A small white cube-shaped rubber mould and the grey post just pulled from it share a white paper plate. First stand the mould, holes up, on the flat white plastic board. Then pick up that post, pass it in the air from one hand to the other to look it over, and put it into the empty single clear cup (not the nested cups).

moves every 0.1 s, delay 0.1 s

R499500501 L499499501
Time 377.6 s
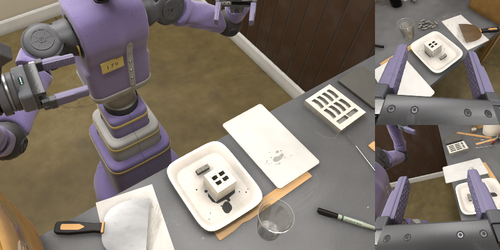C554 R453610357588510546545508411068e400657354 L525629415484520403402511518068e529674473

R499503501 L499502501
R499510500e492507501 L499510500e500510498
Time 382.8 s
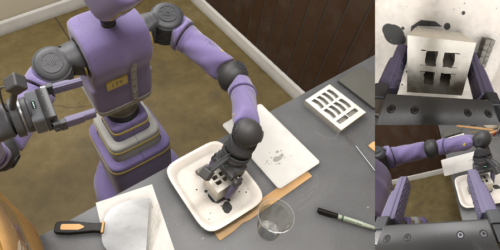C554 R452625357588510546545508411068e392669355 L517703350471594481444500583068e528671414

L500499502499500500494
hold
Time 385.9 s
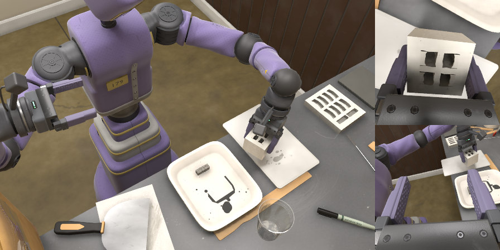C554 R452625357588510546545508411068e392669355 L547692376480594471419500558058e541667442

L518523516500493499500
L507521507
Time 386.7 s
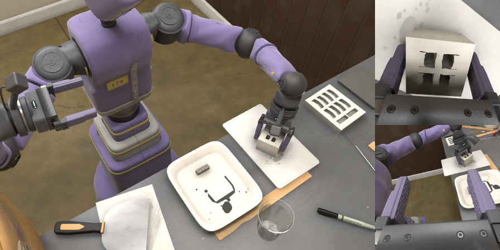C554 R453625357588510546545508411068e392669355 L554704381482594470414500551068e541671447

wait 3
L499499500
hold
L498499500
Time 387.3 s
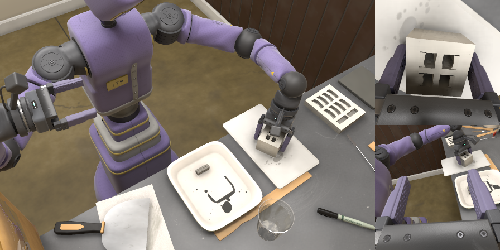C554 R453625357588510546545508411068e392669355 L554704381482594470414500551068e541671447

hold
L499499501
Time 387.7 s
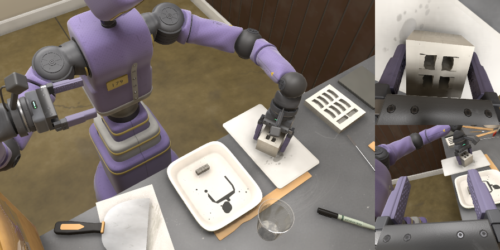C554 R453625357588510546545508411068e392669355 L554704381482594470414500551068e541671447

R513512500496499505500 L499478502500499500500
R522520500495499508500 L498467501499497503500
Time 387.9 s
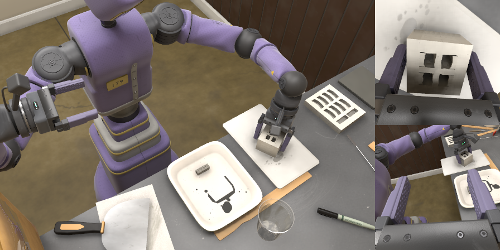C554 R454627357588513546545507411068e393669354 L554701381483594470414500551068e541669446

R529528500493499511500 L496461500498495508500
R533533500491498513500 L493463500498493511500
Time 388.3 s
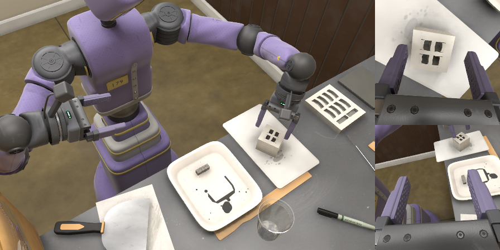C554 R468640357583533546547506412068e401669352 L552685381474590466410491543068e542664444

R534537501490499514486 L485477500497490515500
R532537502490498514500 L483480500497490515500
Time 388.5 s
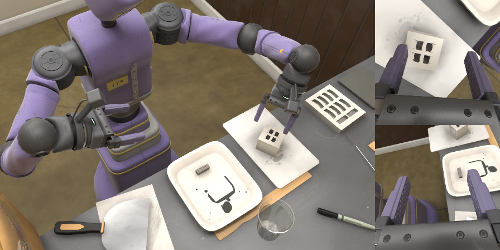C554 R476648357578544544547505412057e406669351 L549680381467586461409482537068e542664445

R531538503490498514492 L482482499497490515500
R530538504490499514500 L481483499497491515500
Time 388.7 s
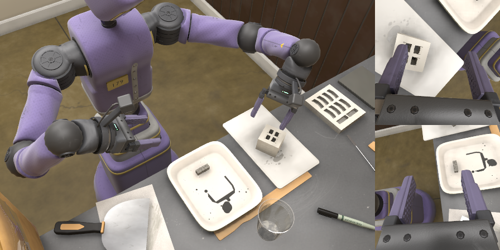C554 R483657357572555542549503413048e412669350 L546676380461581457409472530068e542664446

R528538504490499514493 L480483499497491514500
R525537505490499514500 L479483499497490514500
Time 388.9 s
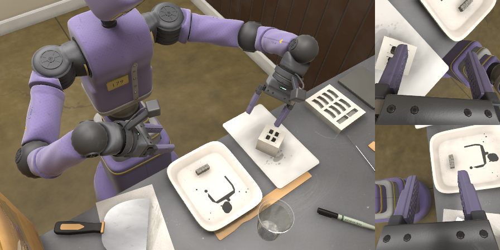C554 R490665358565566539549502413040e418669350 L542672380455576452411463524068e542664448

R523535505490499514493 L478483499497490515500
R520533505491498514500 L476481499497490515500
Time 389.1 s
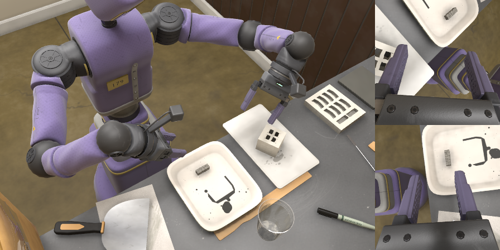C554 R496673359557575534550501414033e424668351 L538669379452570447413454518068e542665450

R518532505491498514500 L476480499497491513500e500505503
R515531505490499514500 L479483499497493510500
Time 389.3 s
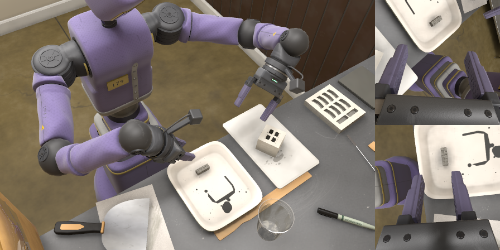C554 R500681360548583530552501415032e430668352 L533665379449563442418445513068e542666452

R512527504490499513500 L483487499498496507500
R509521503492499511500 L490492500499498504500
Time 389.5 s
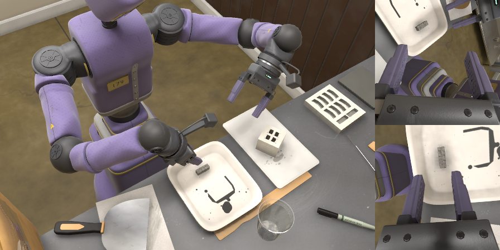C554 R504687361538589524553501415032e435667354 L529661379447558438421440510068e542666452

R505514502495499508500
R501506502
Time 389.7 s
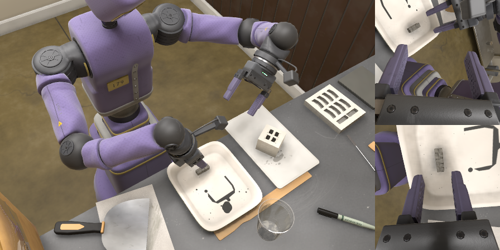C554 R506692361531593520554500416032e439667355 L527660379447557437422438509068e542666453

R499501501499500500500
hold
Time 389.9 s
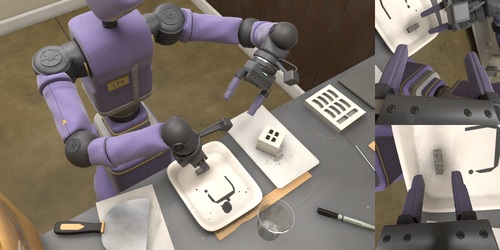C554 R506693361529594519554501416032e439667355 L528660379447557437422438509068e542666453

hold
R499499501500500500500
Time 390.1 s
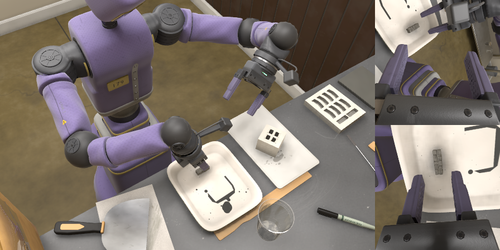C554 R506693361529594518554500416032e439667355 L527660379447557437422438510068e542666453

hold
R498505501
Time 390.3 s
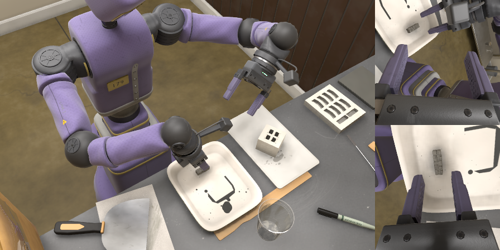C554 R506693361529594518554500416032e439667355 L527660379447557437422438510068e542666453

R497516501
R497523501500501500497
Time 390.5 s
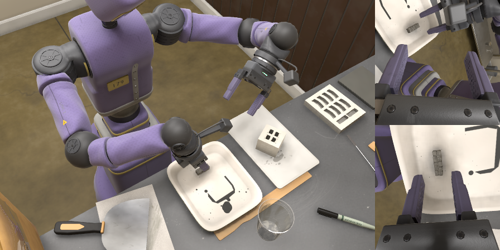C554 R506695361529594518554500416032e439667355 L528660379447557437422438510068e542666453

R498523500
R498520500
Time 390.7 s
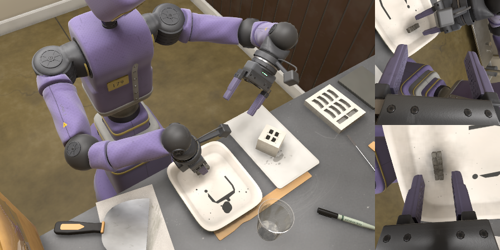C554 R506701361529594518553500415029e438671356 L527660379447557437422438510068e542666453

R498515501500500500497
R498509501
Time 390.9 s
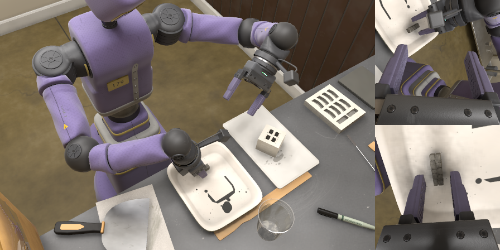C554 R506705361529594518553500415026e438672356 L527660379447557437422438510068e542666453

hold
hold
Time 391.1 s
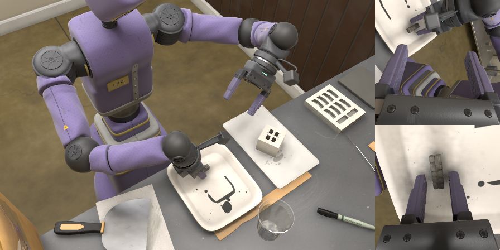C554 R506706361529594518553500415026e437674356 L527660379447557437422438510068e542666453

R499499500500500500495
hold
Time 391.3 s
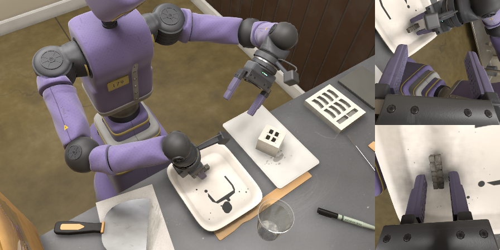C554 R506706361529594518553500415021e437674356 L527660379447557437422438510068e542666453

R498499501500500500495
hold
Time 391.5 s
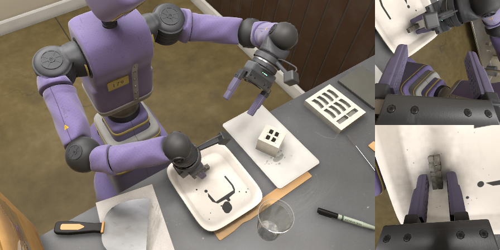C554 R506706361529594518553500415016e437674356 L528660379447557437422438510068e542666453

R498499501500500500495
hold
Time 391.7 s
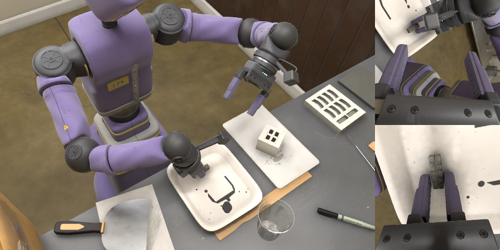C554 R506706361529594518553500415013e437674356 L527660379447557437422438510068e542666453

R499499501500500500497
hold
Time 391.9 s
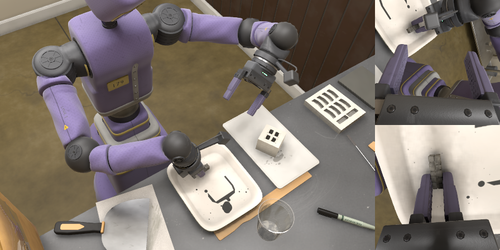C554 R506706361528594518553501415012e437674356 L527660379447557437422438510068e542666453

R498499500500500500497
R498499500500500499497
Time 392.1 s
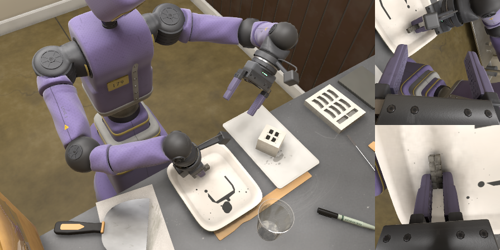C554 R506706361528594518553501415012e437674356 L528660379447557437422438510068e542666453

R498499501500500499497
R499500501500500500497
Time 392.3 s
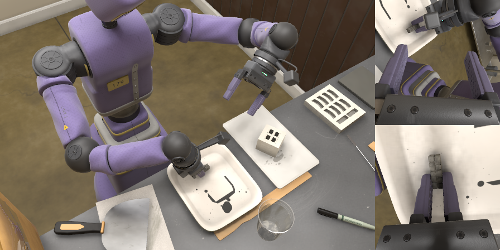C554 R506706361529594518553500415012e437674356 L527660379447557437422438510068e542666453

R499500501500500500497
R498499501500500500497
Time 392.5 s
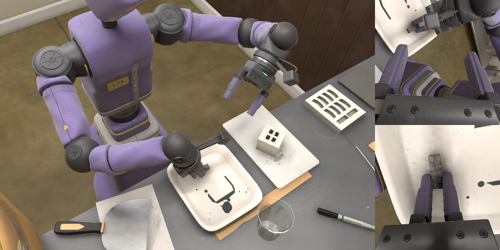C554 R506706361529594518553500415012e437674356 L528660379447557437422438510068e542666453

R498499500500500500497
R499494500500500500497 L497499500
R499485501500500500497 L495499499
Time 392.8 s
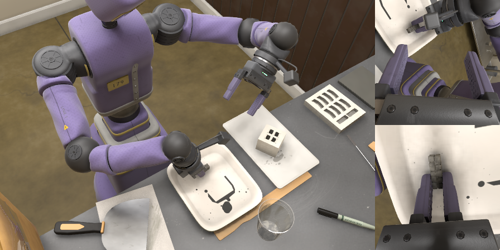C554 R506706361529594518553500415012e437674356 L528660379447557437422438510068e542666453

R498477501500501496497 L493499498500499501500
R499472500500503490497 L490499496499498502500
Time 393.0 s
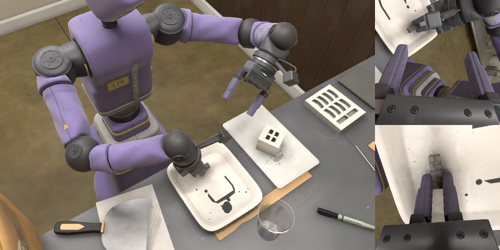C554 R506703361528594518553501415012e438672356 L527660378447557437422438510068e542666452

R499471500501504486497 L488499493499498502495
R498474500501505485497 L486499492500499502500
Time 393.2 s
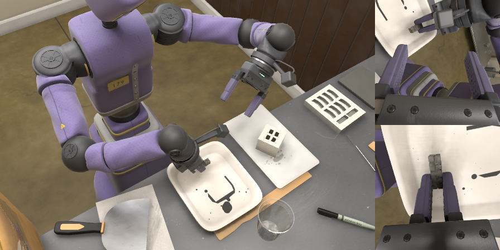C554 R506696361538591517550495414012e434671354 L525660377447555436423436509068e542667452

R497477499501505484497 L484499491500498503494
R497478498501505484497 L482499489499498503494
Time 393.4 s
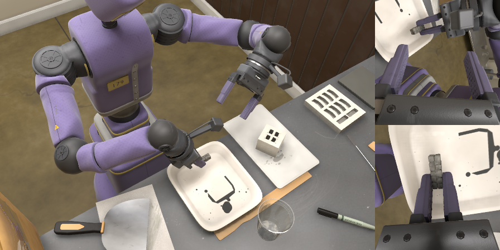C554 R506690361549586516546490412012e429671353 L522660375446554436425435508062e542667450

R496479498501505484497 L481499489499498503500
R496480498501505484497 L481499489499498503494
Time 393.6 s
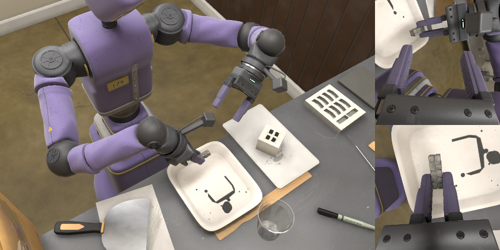C554 R506686360560579515541486410012e425673352 L518660372446553434426433507057e542668448

R494480498501505484497 L482499490499497503500
R493479497500505484497 L484499491499498503494
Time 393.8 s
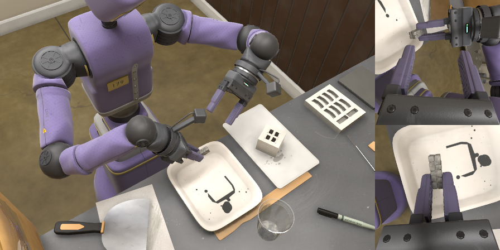C554 R505681360569571513536482408012e421674352 L514660369446551433427431506051e542669446

R492478497501504484497 L486499493499499502500
R491478497501504484497 L488499495499499502494
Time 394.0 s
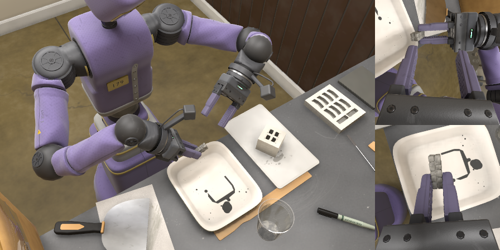C554 R503677359578562510530478407012e417676352 L511660367446549432429430506045e541669445

R491479497501504486497 L490500496
R492482497501503490497 L493500497500499501494
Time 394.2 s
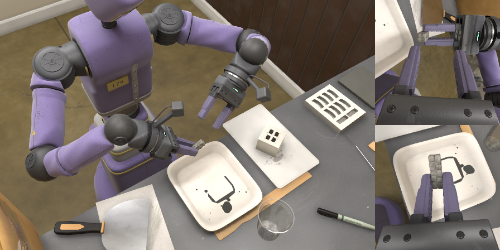C554 R501672358585552508524475406012e413677352 L509660366446548431430429505039e541670444

R494488498500502494497 L496499499
R497495500500501497497 L498499500500499500497
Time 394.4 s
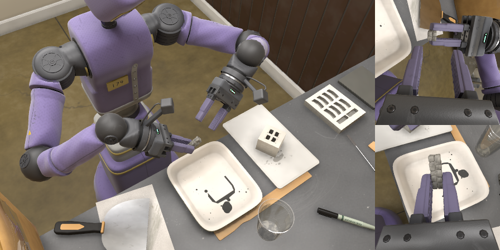C554 R500668357588547507521474406012e411677352 L508660365446548431430428505033e541670443

R499499501500500499497
R499500501500500500497
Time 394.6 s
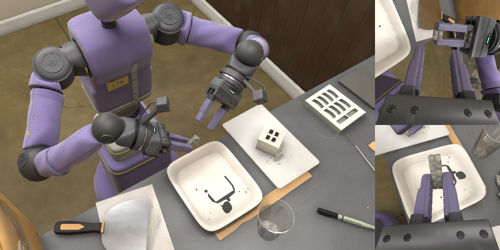C554 R500668357589545506520474405012e411677352 L507660365446548431430429504030e541669443

R499499501500500500497
R499499501500500500497
R499499501500500500497
R498499502500500500497
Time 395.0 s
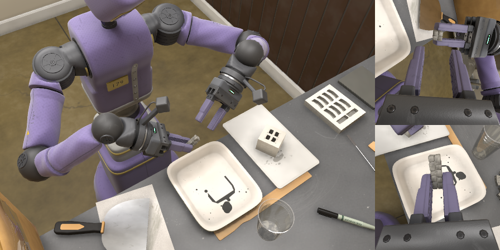C554 R500668357589545506520474405012e411677352 L508660365446548431430429504030e541669443

R498498502500500500497
R498499501500500500497
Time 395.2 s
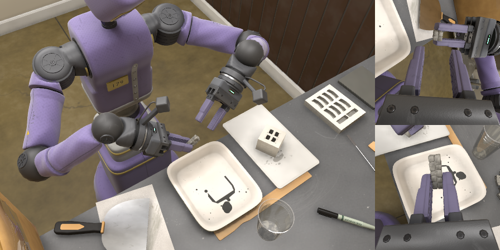C554 R500668357589545506520474405012e411677352 L508660365446548431430429504030e541669443

R499499501500500500497
R499499501500500500497
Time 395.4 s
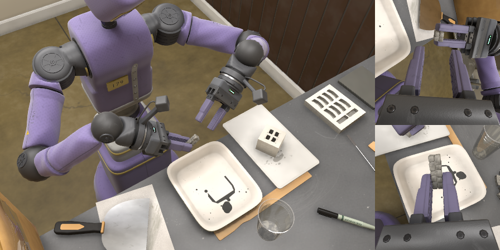C554 R499668357589545506520474405012e411677352 L508660365446548431430429504030e541669443

R499499501500500500497 L498500500
R499500501500500500497 L493503496500501500500
R499500501500500500497 L489506491499501501497
